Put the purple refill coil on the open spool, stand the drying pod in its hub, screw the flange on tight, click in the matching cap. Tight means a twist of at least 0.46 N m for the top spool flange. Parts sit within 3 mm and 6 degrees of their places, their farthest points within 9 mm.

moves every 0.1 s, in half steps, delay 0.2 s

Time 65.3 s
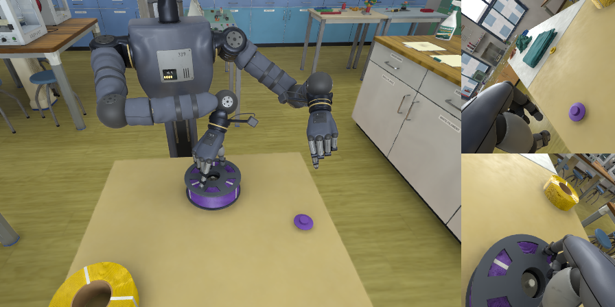C538 R490639402501600499448500415074t511485621i513605624m506543574r490540566l479539559e423592414 L562617393514594469528526592008t515469624i515437626m507456574r490460566l478461559e571619496

Rt512506502
Ri499490503
hold
Rt511506502i499491503
hold
Rt510506501
Rt509506501
Ri499491502
Rt504507501
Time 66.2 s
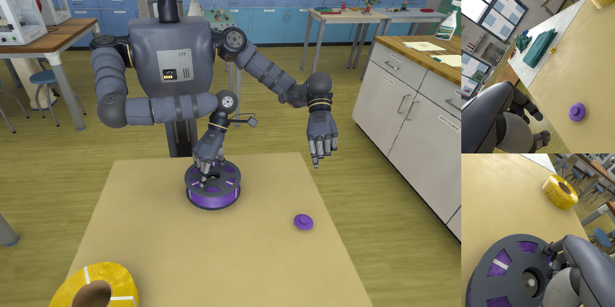C538 R490639403501600499447499415074t511485621i514605624m506543574r490540566l479539559e423592414 L562617393514594469528526592008t515469624i515437626m507456574r490460566l478461559e571619496

Rt508506502
R497546500i499492502
hold
Ri500493502
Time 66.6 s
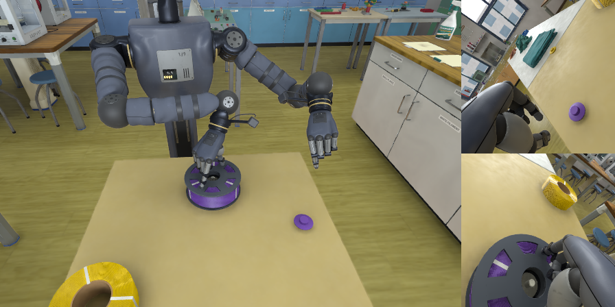C538 R489639402500600498447498415074t509485620i514604624m506543574r490540566l479539559e424592414 L562617393514594469528526592008t515469624i515437626m507456574r490460566l478461559e571619496

hold
Ri500494502
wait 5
Ri499493501 Lt500507501i499492501
Lt500519503i499477502
Lt500534501i499472501
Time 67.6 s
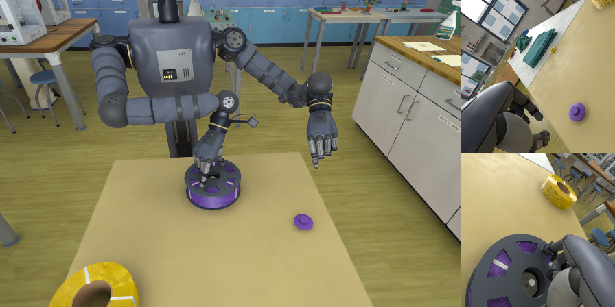C538 R489639402500600498446498416074t510486621i515605624m506543574r490540566l479539559e424592414 L562617393514594469528526592009t515470624i515436626m507456574r490460566l478461559e571619496

Lt500536498i499471498
Ri500495501 Li501480497
Lt500513497i501486497
Ri500496501
